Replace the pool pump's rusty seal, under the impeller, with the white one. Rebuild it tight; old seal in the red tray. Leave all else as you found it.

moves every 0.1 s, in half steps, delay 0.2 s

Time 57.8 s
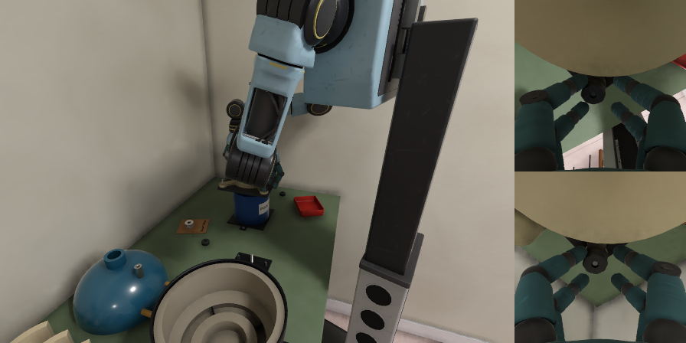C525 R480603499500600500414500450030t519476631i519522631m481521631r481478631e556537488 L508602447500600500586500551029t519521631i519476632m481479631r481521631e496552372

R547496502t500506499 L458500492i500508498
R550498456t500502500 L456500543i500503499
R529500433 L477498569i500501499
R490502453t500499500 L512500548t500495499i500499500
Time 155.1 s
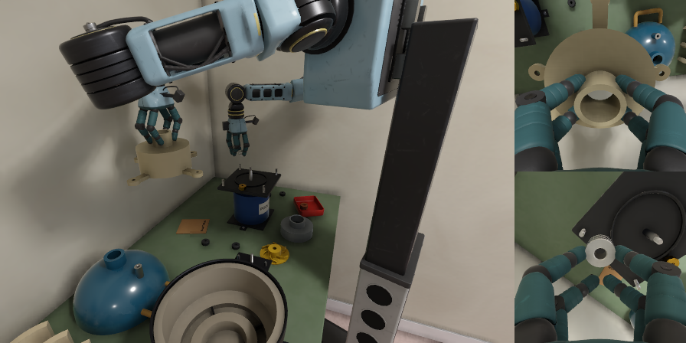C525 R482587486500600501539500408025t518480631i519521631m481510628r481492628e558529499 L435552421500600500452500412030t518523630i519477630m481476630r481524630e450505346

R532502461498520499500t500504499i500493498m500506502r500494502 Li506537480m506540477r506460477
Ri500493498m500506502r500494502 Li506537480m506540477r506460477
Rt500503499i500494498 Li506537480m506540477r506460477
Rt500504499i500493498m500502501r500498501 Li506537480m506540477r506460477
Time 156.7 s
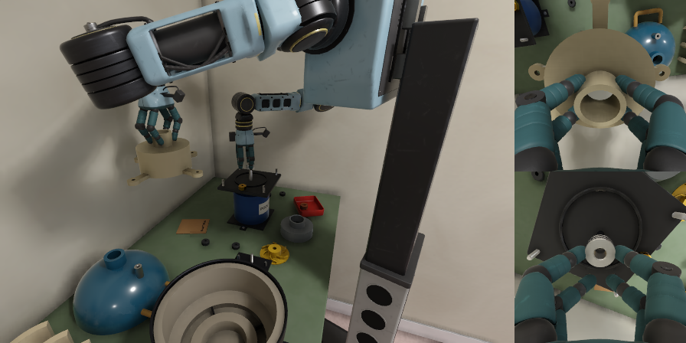C525 R489594472500600500516500401026t518479631i519521631m481515629r481487629e563536494 L435552421500600500452500412030t518523630i519477630m481476630r481524630e450505346

R503544499t500508498i500487496m500494498r500506498 Li506538479m506541477r506460476
R504544500i500488496 Li506538479m506541477r506460476
R503538499t500506498i500490497m500499499r500502499 Li506538479m506541477r506460476
R503530499t500505499i500492498m500502501r500498501 Li506538479m506541477r506460476
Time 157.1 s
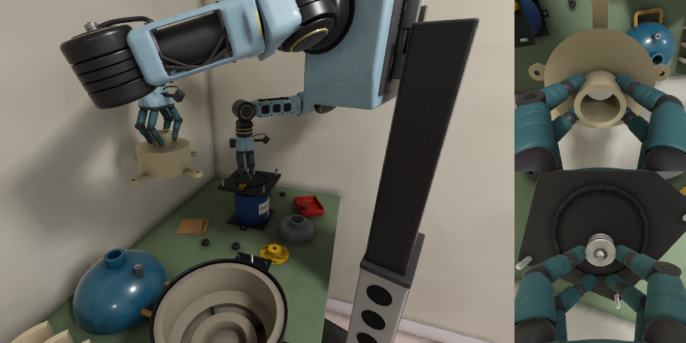C525 R489600472500600500516500401025t519480631i519521631m481513629r481488629e563537493 L435552421500600500452500412030t518523630i519477630m481476630r481524630e450505346

Rt500504499i500493498m500504501r500496501 Li506538479m506541477r506460476
Rt500503500i500494499m500505502r500495502 Li506538479m506541477r506460476
Rt500503499 Li506538479m506541477r506460476
R503500499i500495499m500503501r500497501 Li506538479m506540477r506460476
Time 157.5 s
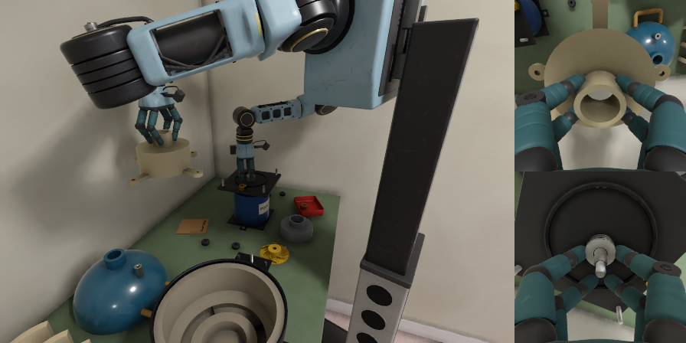C525 R489606472500600500516500401026t519480631i519521631m481513629r481489629e563538491 L435552421500600500452500412030t518523630i519477630m481476630r481524630e450505346

Rt500503499 Li506538479m506540477r506460476
Ri500496498 Li506538479m506541477r506460476
Rt500501500i500498499 Li506538479m506541477r506460476
Rt500499500i500501500m500499500r500501500 Li506538479m506541477r506460476
Rt500497500i500502500m500502500r500498500 Li506538479m506541477r506460476
Rt500496500i500504500m500504500r500496500 Li506538479m506541477r506460476
Rt500492500i500508500m500509501r500489501 Li506538479m506541477r506460476
Rt500495500i500505500m500509501r500489501 Li506538479m506541477r506460476
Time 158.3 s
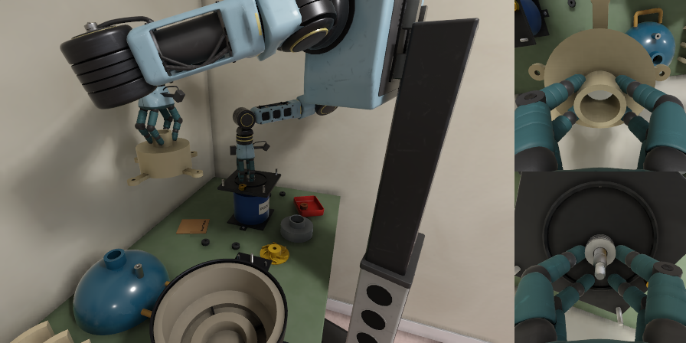C525 R489606472500600500516500401029t519478631i519523631m481517630r481485630e563538491 L435552421500600500452500412030t518523630i519477630m481476630r481524630e450505346

Rr500491501 Li506538479m506541477r506460476
Li506538479m506540477r506460476
Rm500503500r500497500 Li506538479m506540477r506460476
Li506538479m506540477r506460476
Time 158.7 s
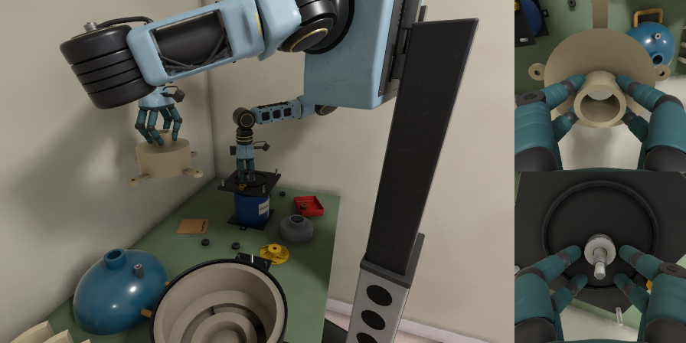C525 R489606472500600500516500401041t519472631i519528631m481525631r481475631e563538491 L435552421500600500452500412030t518523630i519477630m481476630r481524630e450505346

Li506538479m506541477r506460476
Rr500499500 Li506538479m506541477r506460476
R503484499 Li506538479m506541477r506460476
R503462499 Li506538479m506541477r506460476
R504424498 Li506538479m506541477r506460476
R507388493500498500500 Li506538479m506541477r506460476
